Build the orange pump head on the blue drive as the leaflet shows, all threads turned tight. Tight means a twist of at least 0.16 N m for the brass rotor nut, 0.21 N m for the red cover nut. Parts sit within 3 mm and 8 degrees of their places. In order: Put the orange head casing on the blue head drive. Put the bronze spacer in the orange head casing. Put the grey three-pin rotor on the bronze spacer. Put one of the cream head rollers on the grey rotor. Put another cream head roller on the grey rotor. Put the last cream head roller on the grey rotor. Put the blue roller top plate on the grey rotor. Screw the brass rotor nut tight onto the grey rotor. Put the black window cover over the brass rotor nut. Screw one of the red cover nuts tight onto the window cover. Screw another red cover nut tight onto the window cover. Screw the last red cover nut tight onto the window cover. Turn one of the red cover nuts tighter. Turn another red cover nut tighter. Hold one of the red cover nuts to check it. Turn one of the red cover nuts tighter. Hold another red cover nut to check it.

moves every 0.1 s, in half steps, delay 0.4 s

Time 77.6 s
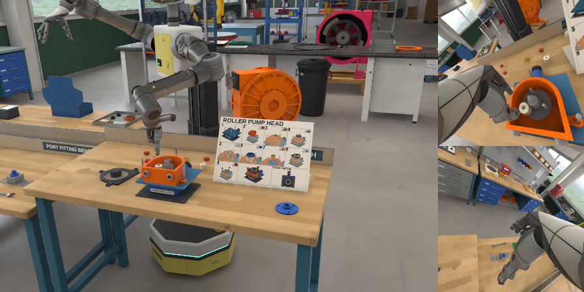C520 R317542714500600500416500445104t509490633i525612635m507613635r489613631e323509813 L435645633500600499515499401023t514477634i516422635m507453579r489457571e493567665

hold
hold
L501496506
hold
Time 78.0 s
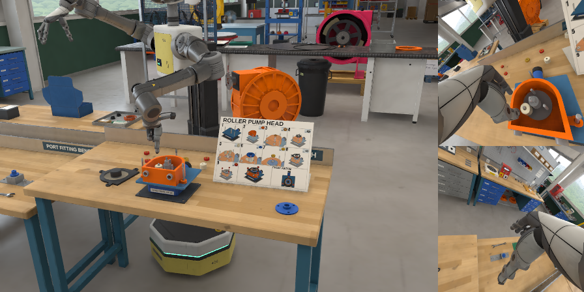C520 R317542714500600500416500445104t509490633i525612635m507613635r489613631e323509813 L435644633500600500516500401023t514477634i516422635m507453580r489457571e493566665

hold
L500498503
hold
B499502501
B497506504
B493513507
B489521511
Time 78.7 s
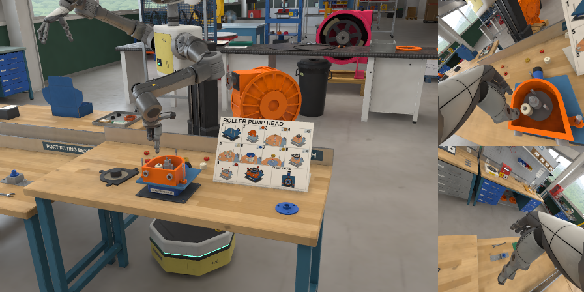C520 R317542714500600500416500445104t509490633i525612635m507613635r489613631e323509813 L435644633500600500515500401023t514477634i516422635m507453580r489457571e493566666

B486528515
B483534518
B479539521
B476543524
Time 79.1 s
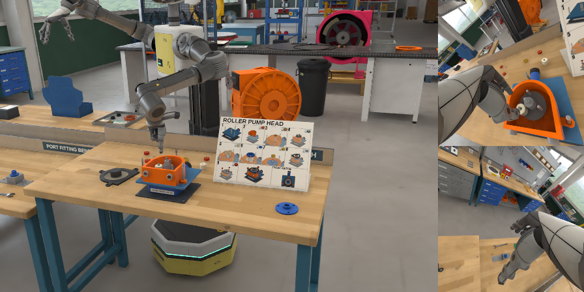C520 R321542710501600500417500444104t509490633i525612635m507613635r489613631e326509810 L441644631500600500517499401023t514477634i516422635m507453580r489457571e498566664

B474548527
B472551528
B471554530
B470555531
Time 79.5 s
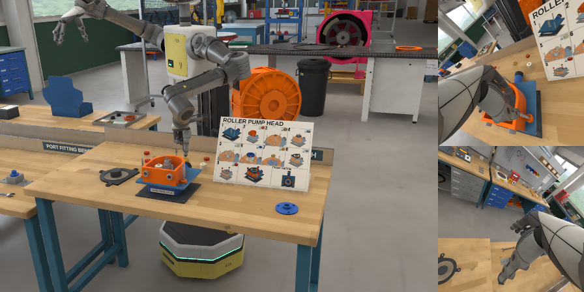C520 R344542693500600500421500439104t509490633i525612635m507613635r489613631e341509795 L469644622500600500523500403023t514477634i516422635m507453580r489457571e520566659

B469557532
B469556531
B470555531
B471554530
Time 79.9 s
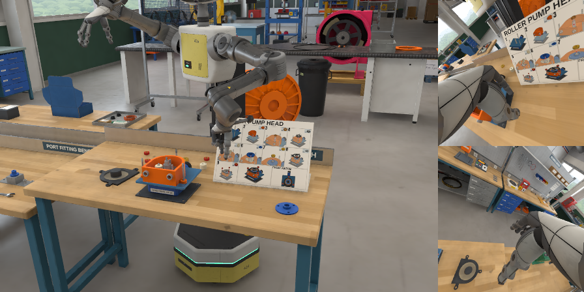C520 R379542673500600500426500432104t509490633i525612635m507613635r489613631e366509775 L509644612500600500531500405023t514477634i516422635m507453580r489457571e556566654

B472551528
B474547526
B477543524
B480538521
